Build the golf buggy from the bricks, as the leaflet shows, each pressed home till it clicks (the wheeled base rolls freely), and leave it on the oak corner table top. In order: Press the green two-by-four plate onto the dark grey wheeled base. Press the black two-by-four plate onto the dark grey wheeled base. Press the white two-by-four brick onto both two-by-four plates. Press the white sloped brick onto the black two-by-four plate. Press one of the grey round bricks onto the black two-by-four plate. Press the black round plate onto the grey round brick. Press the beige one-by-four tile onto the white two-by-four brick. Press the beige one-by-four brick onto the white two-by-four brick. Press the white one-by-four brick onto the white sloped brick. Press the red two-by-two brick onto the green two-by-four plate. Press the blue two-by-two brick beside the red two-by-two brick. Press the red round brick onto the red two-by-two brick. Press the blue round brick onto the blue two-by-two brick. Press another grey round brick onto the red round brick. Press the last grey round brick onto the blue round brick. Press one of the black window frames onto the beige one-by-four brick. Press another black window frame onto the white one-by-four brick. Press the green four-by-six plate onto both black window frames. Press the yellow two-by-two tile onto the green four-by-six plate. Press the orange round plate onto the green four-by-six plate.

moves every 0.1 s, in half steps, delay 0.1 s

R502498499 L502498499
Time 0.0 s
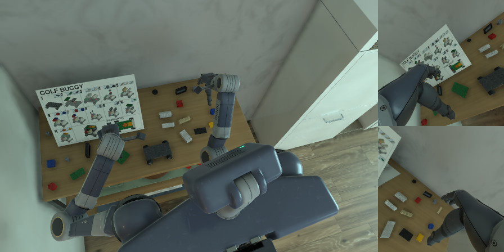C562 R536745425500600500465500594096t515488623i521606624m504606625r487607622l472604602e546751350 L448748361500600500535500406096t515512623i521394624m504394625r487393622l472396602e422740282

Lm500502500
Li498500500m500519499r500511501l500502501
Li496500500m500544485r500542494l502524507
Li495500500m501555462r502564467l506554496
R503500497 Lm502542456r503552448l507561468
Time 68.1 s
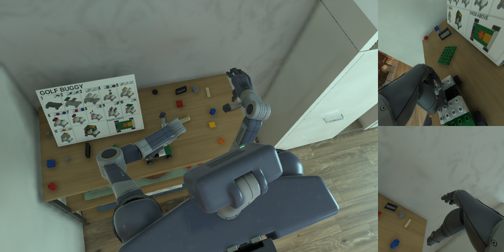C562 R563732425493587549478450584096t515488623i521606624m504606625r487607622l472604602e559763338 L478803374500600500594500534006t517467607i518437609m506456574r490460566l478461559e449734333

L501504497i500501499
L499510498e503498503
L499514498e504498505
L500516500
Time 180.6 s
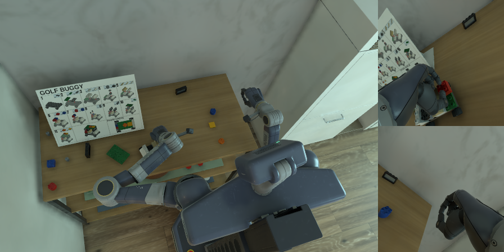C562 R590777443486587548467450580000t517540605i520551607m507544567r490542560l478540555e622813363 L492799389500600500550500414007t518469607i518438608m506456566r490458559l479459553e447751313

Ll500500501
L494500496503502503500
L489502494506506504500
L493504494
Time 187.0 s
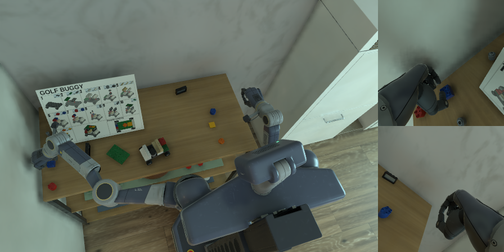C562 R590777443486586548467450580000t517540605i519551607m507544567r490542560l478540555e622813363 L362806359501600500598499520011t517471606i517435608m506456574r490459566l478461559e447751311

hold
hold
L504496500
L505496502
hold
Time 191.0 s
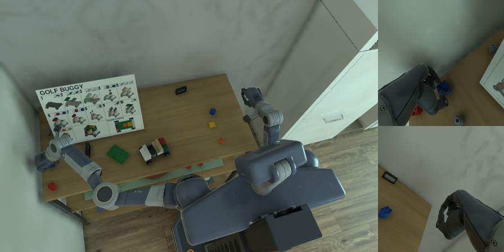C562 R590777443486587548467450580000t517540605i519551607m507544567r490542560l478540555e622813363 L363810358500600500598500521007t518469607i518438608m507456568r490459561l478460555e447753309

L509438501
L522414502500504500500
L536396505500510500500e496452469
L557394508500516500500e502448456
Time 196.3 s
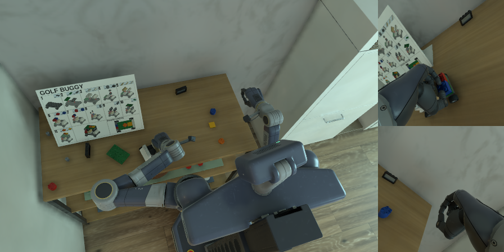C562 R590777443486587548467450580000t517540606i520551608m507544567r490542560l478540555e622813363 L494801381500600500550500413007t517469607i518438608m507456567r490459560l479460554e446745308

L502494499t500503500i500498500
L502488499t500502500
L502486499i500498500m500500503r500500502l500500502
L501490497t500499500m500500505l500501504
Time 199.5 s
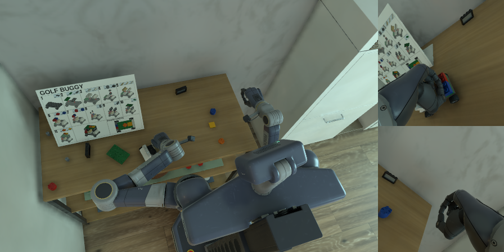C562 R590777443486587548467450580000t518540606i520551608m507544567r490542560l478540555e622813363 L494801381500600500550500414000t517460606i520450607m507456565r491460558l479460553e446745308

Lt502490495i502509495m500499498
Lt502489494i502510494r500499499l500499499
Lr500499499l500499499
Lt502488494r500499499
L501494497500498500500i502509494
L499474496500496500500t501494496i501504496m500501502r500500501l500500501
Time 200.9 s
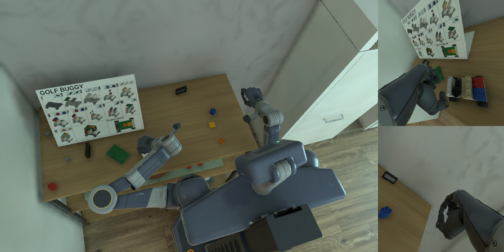C562 R590777443486587548467450580000t518540606i520551608m507544567r490542560l478540555e622813363 L473784368500600500594500465012t518472606i518434607m506456574r490460564l479461559e448728297

L424500448500434500500e510482466
L422504449498434501500e508488471
L419508448498434501500e506498472
L416510449499434503500t500499500e506496478
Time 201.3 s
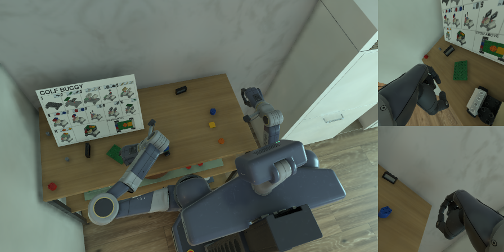C562 R590777443486587548467450580000t518540606i520551608m507544567r490542560l478540555e622813363 L456784357501600500599499515011t518472606i518435607m506456574r490460566l479461559e450726289

L416514449499434503500e505496479
L414516450500438500500e506494489
L410520456500444500500e503498490
L407522466501464502500e503496497
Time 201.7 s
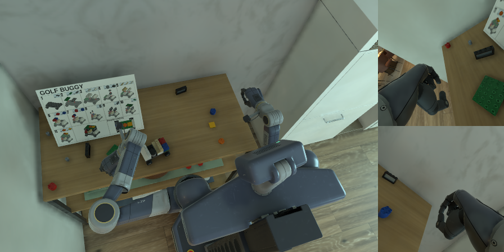C562 R590777443486586548467450580000t518540606i520551608m507544567r490542560l478540555e622813363 L436788346501600500580499560011t518471606i518435607m506456574r490460566l479461559e452725286

L406524475499484503500e502494499
L403522478e501494502
L403524482e496508506
L404524484e492522507
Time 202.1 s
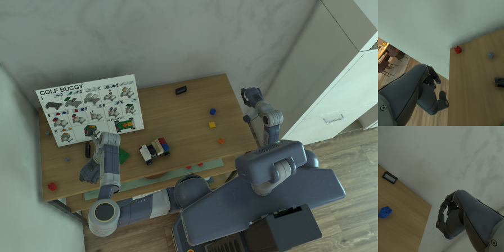C562 R590777443486586548467450580000t518540606i520551608m507544567r490542560l478540555e622813363 L414794340500600499571500570011t518471606i518435607m506456574r490460566l479461559e452725286

L404524484e489536511
L402526485
L404526484
L405524484
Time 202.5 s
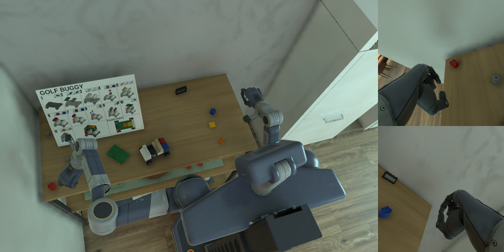C562 R590777443486587548467450580000t518540606i520551608m507544567r490542560l478540555e622813363 L392800336501600499571500570011t518471606i518435607m506456574r490460566l479461559e449733289

L408524485501502502500e489528539
L425520489
L446512493
L473506498
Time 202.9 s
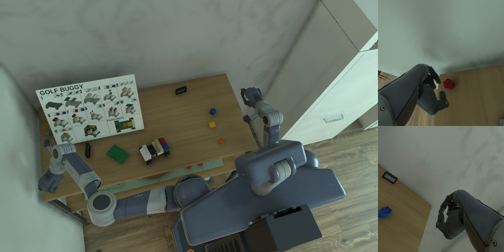C562 R590777443486586548467450580000t518540606i520551608m507544567r490542560l478540555e622813363 L374805332501600500571500570011t518471606i518435607m506456574r490460566l479461559e447737295

L494500502
hold
hold
hold
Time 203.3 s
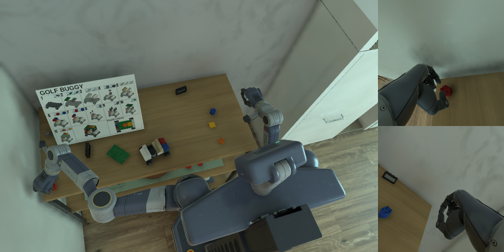C562 R590777443486586548467450580000t518540606i520551608m507544567r490542560l478540555e622813363 L371806332500600500572500570011t518471606i518435607m506456574r490460566l479461559e447739298

hold
hold
L504498500
hold
L502498499
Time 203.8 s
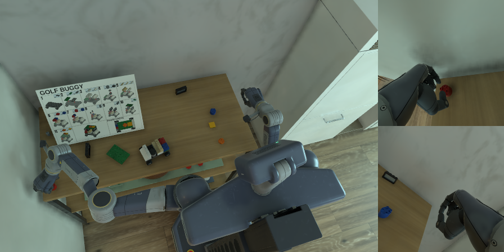C562 R590777443486587548467450580000t518540606i520551608m507544567r490542560l478540555e622813363 L371806332500600500572500570011t518471606i518435607m506456574r490460566l479461559e447739298

Rt500502500
hold
L503500497
L504504494
L505510491
L504514494
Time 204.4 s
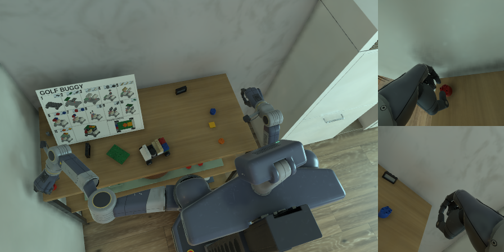C562 R590777443486587548467450580000t517540606i520551608m507544567r490542560l478540555e622813363 L371807332500600500572500570011t518471606i518435607m506456574r490460566l479461559e447740297

L503516497
L503514497
L503512497
L502508499
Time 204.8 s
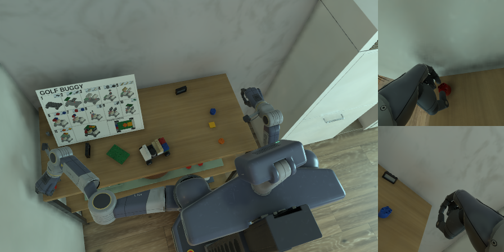C562 R590777443486587548467450580000t517540606i520551608m507544567r490542560l478540555e622813363 L371811331500600500572500570011t518471606i518435607m506456574r490460566l479461559e447742296

hold
hold
hold
Lt500496500i500504500
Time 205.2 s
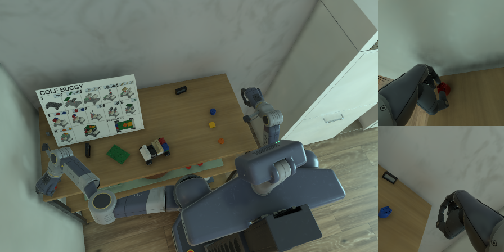C562 R590777443486587548467450580000t517540606i520551608m507544567r490542560l478540555e622813363 L371811331500600500572500570011t518471606i518435607m506456574r490460566l479461559e447742297

hold
Lt500501500i501504500
Lt500501500i500501500
Lt500498499i500502499m500500498r500500499l500500499
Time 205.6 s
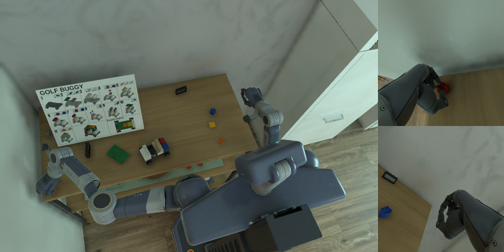C562 R590777443486587548467450580000t517540606i520551608m507544567r490542560l478540555e622813363 L371811331500600500572500570008t518471607i518438607m506456574r490460566l479461559e447742297

Lt500498499m500500497r500500497l500500497
Rt500501499 L504496499t500497499m500500497
Li500502499m500500497r500500497
L501498497m500500497r500499498l501499498
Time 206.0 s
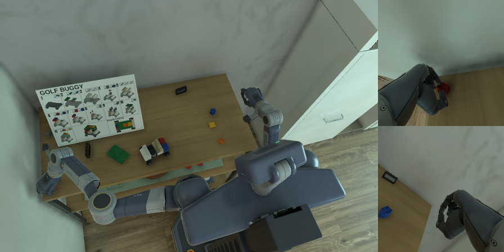C562 R590777443486587548467450580000t517540606i520551608m507544567r490542560l478540555e622813363 L372811331500600500572500570008t518470606i518437607m506456571r490460563l478461556e447742297

Lr500499498
L502500499
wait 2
L502492499
L505484502
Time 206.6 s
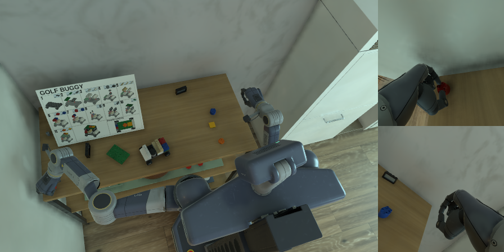C562 R590777443486586548467450580000t517540606i520551608m507544567r490542560l478540555e622813363 L371811331500600500572500570007t517469606i518437607m506456568r490459561l479459555e447742297

L517480517497498499500
L534480536496500500500e497482520
L554476554492508497500e497474525
L571470560487514494500
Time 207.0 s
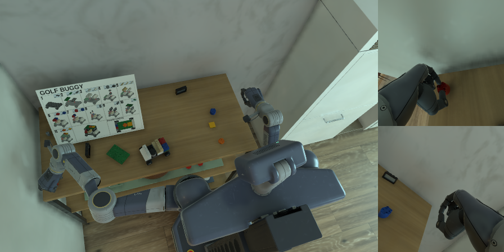C562 R590777443486586548467450580000t517540606i520551608m507544567r490542560l478540555e622813363 L376808337501600497572501569007t517469606i518437607m506456568r490459561l479459555e447738299

L583468558484526493500
L589468551484536491500e502468506
L592470548482540488500e504466509
L594470547481540486500i500503499m500500499e504468516
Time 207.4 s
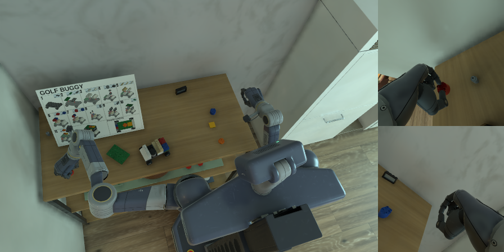C562 R590777443486587548467450580000t517540606i520551608m507544567r490542560l478540555e622813363 L395801349504599485586505551007t517469606i518437607m506456568r490459561l479459555e447731301

L593470545483540483500t500497499i501504499r500500499l500500499e504472516
L595470544486542482500m500500498r500499498e504474516
L596472542491542482500e503486512
L596474542493540483500t500496498l500500499e498504507
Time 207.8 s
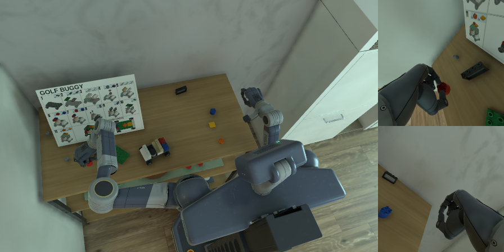C562 R590777443486587548467450580000t517540606i520551608m507544567r490542560l478540555e622813363 L416795359508595471598498522007t517469607i518438608m507456567r490458560l479459554e448725304

L596474542499540486500m500500499r499500499e498508505
L597474539503540486500e498512505
L598476536507540486500e498508501
L598478536512542487500e500502500
